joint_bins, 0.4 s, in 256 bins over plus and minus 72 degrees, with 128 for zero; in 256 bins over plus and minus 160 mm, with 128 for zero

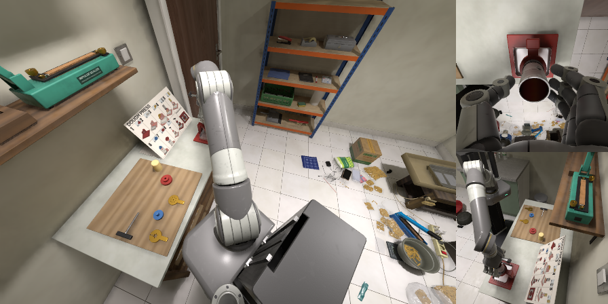R joints 33 48 3 65 -25 79 14, 653 -359 987, 0 0 -100, 40 -91 0, 68, tips 0 -46 176, 30 44 178, 0 45 178, -30 44 177. Torso joints 765. Base. Camera -7 104 1628, 44 -43 -79, -71 -71 0

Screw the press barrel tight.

135 129 140 128 118 129 73 114 128 128 128 128 128 128 128 128 128 128 128 128 128 128 128 128
